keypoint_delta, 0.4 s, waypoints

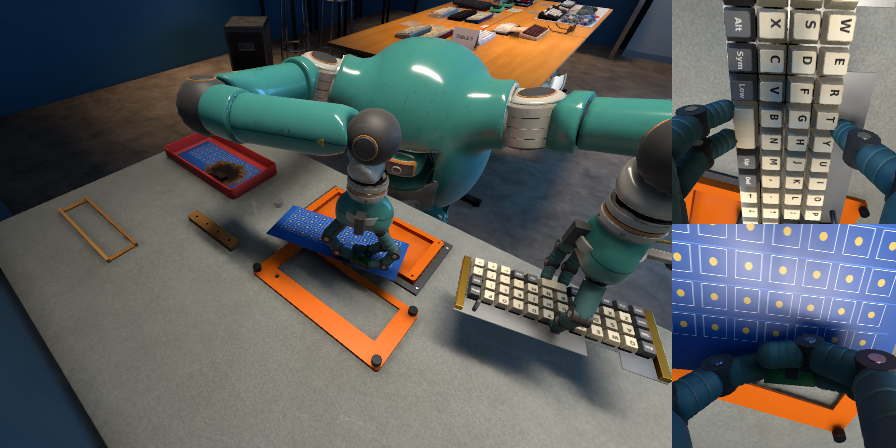R 46 440 366, -2 100 -5, 97 1 -25, 10, tips 0 -18 129, 12 -7 123, -12 26 131. L 316 379 249, 1 100 3, -41 3 -91, 66, tips 0 42 145, 12 -41 146, -12 -41 146. Base. Camera 501, 1 69 72, 100 -1 0

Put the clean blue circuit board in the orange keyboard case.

R500500500510499498490499503t500516490i500499499m500476488 L500498500506500514494501487t500471493i500524495m500524495 B476519472
